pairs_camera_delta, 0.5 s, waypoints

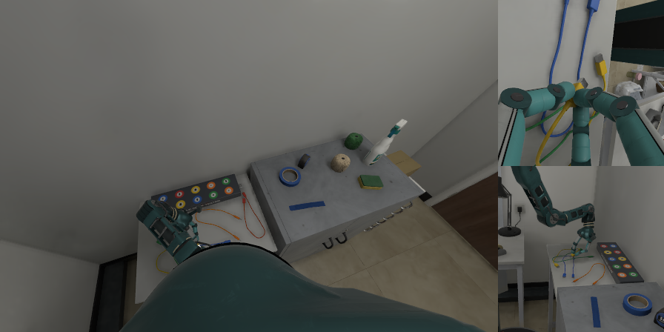R -230 320 742, 41 84 35, -16 44 -88, 4, tips 0 -16 151, 0 0 150, -13 8 151. Base. Camera 860, 0 -61 -79

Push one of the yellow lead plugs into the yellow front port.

position x=-16 y=-4 z=+3 rotation rx=-3.0 ry=+9.7 rz=+19.4 grip=-4 thumb thumb_x=+0 thumb_y=+10 thumb_z=-5 index index_x=-11 index_y=-6 index_z=-8 middle middle_x=+13 middle_y=-7 middle_z=-7 | base forward=+0 left=+0 turn_left=+0.0
